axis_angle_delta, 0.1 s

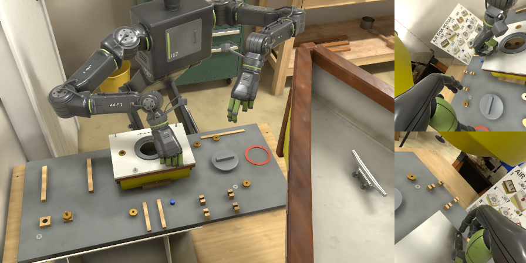R 471 -288 121, 0 0 -100, 100 -8 0, 5, tips 18 32 107, 18 60 108, 6 44 67, -10 42 60, -21 41 55. L 492 -45 251, 1 0 -100, -53 85 0, 78, tips 15 0 125, 24 -93 126, 7 -93 125, -10 -40 66, -21 -39 60. Base. Camera 1205 -706 1095, -58 41 -70, 57 82 1

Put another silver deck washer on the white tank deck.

right position: 0.1 0.0 -0.5; gripper: 0.0; thumb: 0.0 0.3 -0.1; index: 0.1 -0.3 -0.2; middle: 0.0 0.0 0.0; ring: 0.0 0.0 0.0; little: 0.0 0.0 0.0
left position: 0.0 0.0 0.0; gripper: 7.8; thumb: 0.0 0.0 0.0; index: 0.0 0.0 0.0; middle: 0.0 0.0 0.0; ring: 0.0 0.0 0.0; little: 0.0 0.0 0.0
base: 0.0 0.0 0.0
